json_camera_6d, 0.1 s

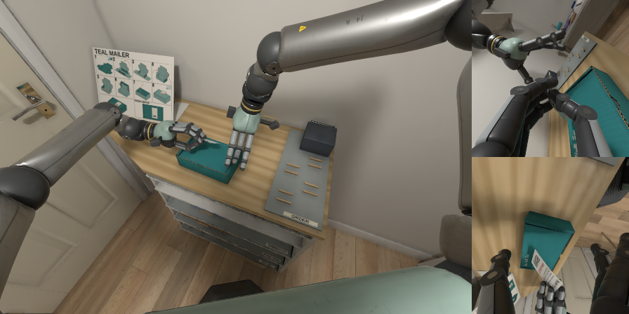R 3 -46 623, -25 60 76, -8 77 -63, 126, tips 0 -76 145, 23 103 129, 0 74 147, -23 101 131. L -120 -61 628, 99 14 2, -13 86 50, 0, tips 0 7 145, 23 3 144, 0 -7 147, -23 0 146. Base. Head -8 50. Camera 609, 0 -64 -77
{"right": {"position": [0.003, -0.046, 0.623], "rotation": [0.964, 0.220, 0.148, -0.079, 0.769, -0.634], "gripper": 0.126, "thumb": [0.000, -0.076, 0.145], "index": [0.023, 0.103, 0.129], "middle": [0.000, 0.074, 0.147], "ring": [-0.023, 0.101, 0.131]}, "left": {"position": [-0.120, -0.061, 0.628], "rotation": [-0.052, 0.495, -0.867, -0.131, 0.858, 0.497], "gripper": 0.000, "thumb": [0.000, 0.007, 0.145], "index": [0.023, 0.003, 0.144], "middle": [0.000, -0.007, 0.147], "ring": [-0.023, 0.000, 0.146]}, "base": [0.000, 0.000, 0.000], "head": [-0.141, 0.871]}

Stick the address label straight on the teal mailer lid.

{"right": {"position": [0.001, -0.046, 0.624], "rotation": [0.964, 0.221, 0.148, -0.079, 0.769, -0.634], "gripper": 0.126, "thumb": [0.000, -0.076, 0.145], "index": [0.023, 0.102, 0.129], "middle": [0.000, 0.074, 0.146], "ring": [-0.023, 0.103, 0.128]}, "left": {"position": [-0.121, -0.061, 0.629], "rotation": [-0.052, 0.495, -0.867, -0.130, 0.858, 0.497], "gripper": 0.000, "thumb": [0.000, -0.001, 0.141], "index": [0.023, 0.002, 0.145], "middle": [0.000, 0.001, 0.143], "ring": [-0.023, 0.002, 0.145]}, "base": [0.000, 0.000, 0.000], "head": [-0.140, 0.871]}
